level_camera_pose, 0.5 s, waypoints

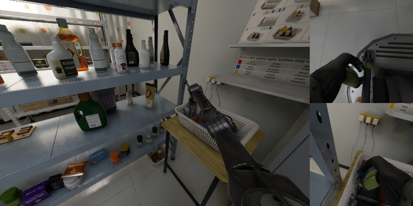R 295 405 756, -19 90 38, 86 -4 51, 13, tips 14 33 124, 24 59 124, 6 63 125, -10 43 56, -22 42 51. L -180 966 -142, 57 82 -4, 73 -52 -44, 17, tips 15 -30 124, 23 -62 125, 6 -63 125, -10 -41 66, -21 -39 60. Base. Head -29 29. Camera 1285, 0 48 88, 100 0 0
R574601439481590538586496551013t500500500i500500500m500500500r500500500l500500500 L455741215557582496573448456017t500500500i500500500m500500500r500500500l500500500 B500500500 E500500

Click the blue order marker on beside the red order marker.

R574604439481590538586497551000t501515495i499497499m500489495 L455741215556582496573448456017i500499500
